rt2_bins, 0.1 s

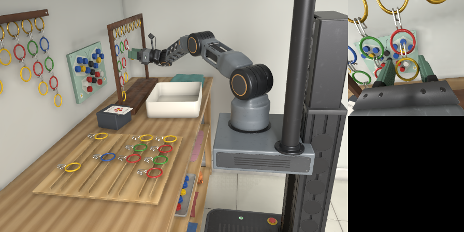R 664 -448 271, 99 4 16, 4 -100 -1, 54. Base. Camera 96 1028 580, 22 -89 -40, -98 -21 -7

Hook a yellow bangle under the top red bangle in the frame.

0 128 127 125 128 128 128 119 128 128 128
